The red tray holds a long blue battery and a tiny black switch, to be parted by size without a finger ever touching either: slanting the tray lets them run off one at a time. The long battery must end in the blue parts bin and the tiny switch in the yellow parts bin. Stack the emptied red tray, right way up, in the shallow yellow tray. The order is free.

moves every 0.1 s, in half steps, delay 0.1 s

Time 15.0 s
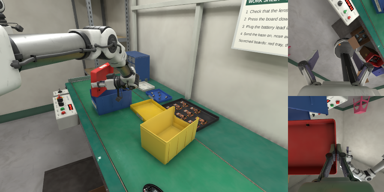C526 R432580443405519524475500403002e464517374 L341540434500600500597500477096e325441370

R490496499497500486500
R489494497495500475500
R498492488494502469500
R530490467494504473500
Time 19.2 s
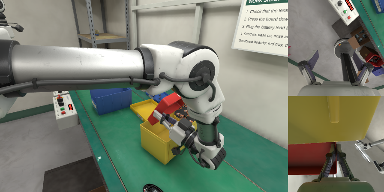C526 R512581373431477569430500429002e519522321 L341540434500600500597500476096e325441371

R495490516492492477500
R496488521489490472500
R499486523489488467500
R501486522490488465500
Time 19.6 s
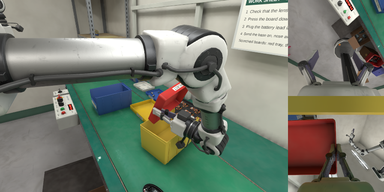C526 R512580378423497564436507424002e520514319 L341540434500600500597500477096e325441371

R502486524491486464500
R502486524492486465500
R502488524492484465500
R502490524492484465500
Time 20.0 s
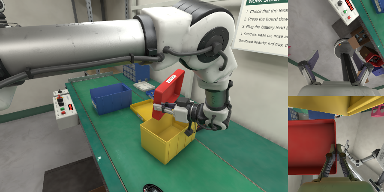C526 R513578382419519556446515417002e520507318 L341540434500600500597500477096e325441371

R505492525492484465500
R507494526493482467500
R507496526493480467500
R507496528493480467500
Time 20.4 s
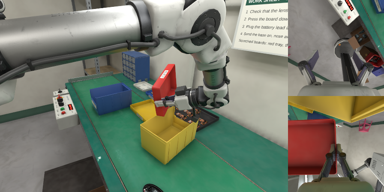C526 R515577389420544542464521409002e516500325 L341540434500600500597500477096e325441370

R507496528493482467500
R508498530493482467500
R509500532493480467500
R507502533493480467500
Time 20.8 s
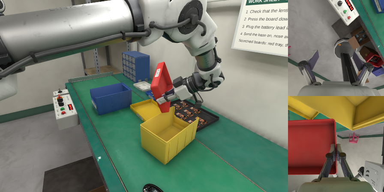C526 R517577395428564528483522404002e511497334 L341540434500600500597500477096e325441370

R506504536493480467500
R506506536494482469500
R504506537496482468500
R505508538495480466500
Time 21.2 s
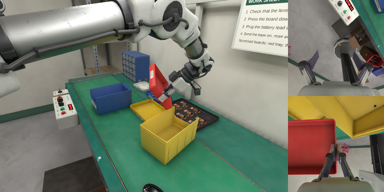C526 R519579404442580514501518402002e504497344 L341540434500600500597500477096e325441370

R503508539495482466500
R502512540498482467500
R503514537499482466500
R503516537499482466500
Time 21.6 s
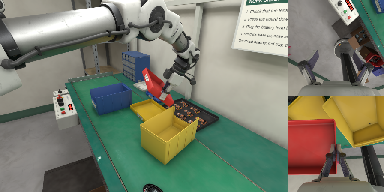C526 R520582411459591505517513402002e498499351 L341540434500600500597500477096e325441370

R503518537501482465500
R501522538503482464500
R500528537506482465500
R500534532507484467500
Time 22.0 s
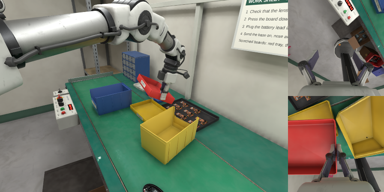C526 R521587420483599501532506406002e490501358 L341540434500600500597500477096e325441370

R500542530508484466500
R501550527510484465500
R499562523513484465500
R500572521514486467500
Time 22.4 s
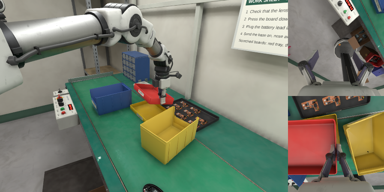C526 R522597427508600506544502410002e484503363 L341540434500600500597500477096e325441370

R500576516512488473500
R500574512512490480500
R500566504509494488500
R497556499506496494500
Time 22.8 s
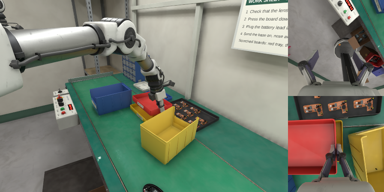C526 R523613431525596514551500414002e479512367 L341540434500600500597500476096e325441370

R498544497
R498536497502500499500
R498530497
R498526497
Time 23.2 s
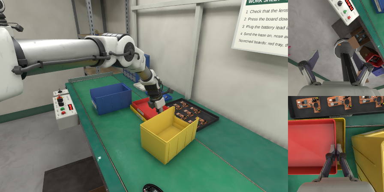C526 R523624431526595516552500415002e478524367 L341540434500600500597500477096e325441370

R498518497
R498510497
hold
R497498495
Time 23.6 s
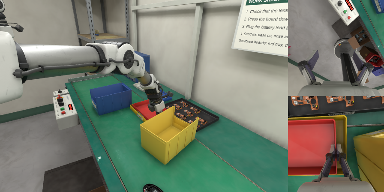C526 R523627431526595516552500415002e477527367 L341540434500600500597500477096e325441370

hold
hold
R498498497500500500512
hold
hold
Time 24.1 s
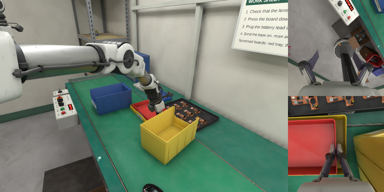C526 R523627431526595516552500415018e477527367 L341540434500600500597500477096e325441370

hold
hold
R495484496
R495470496
R493446495
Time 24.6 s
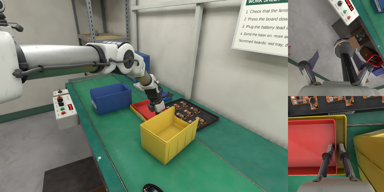C526 R522626431526595516552500415018e478526367 L341540434500600500597500477096e325441370

R491428491
R488414491
R488412491498500501540
R489416492497500499540
